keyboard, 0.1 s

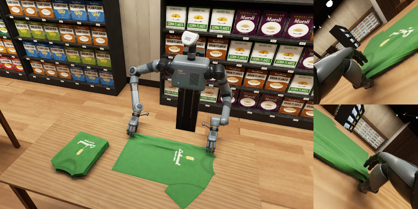R -191 1224 1250, -11 92 -36, -26 -38 -89, 57, tips 17 12 123, 27 85 125, 6 85 125, -16 85 121. L 390 1223 1083, -11 93 -37, 26 38 89, 59, tips 17 -10 123, 27 -85 124, 6 -85 124, -16 -85 121. Base. Camera 1253, 0 60 80, 100 0 0

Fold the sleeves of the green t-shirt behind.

R> z13 thumb 0 -1 0 L> z5
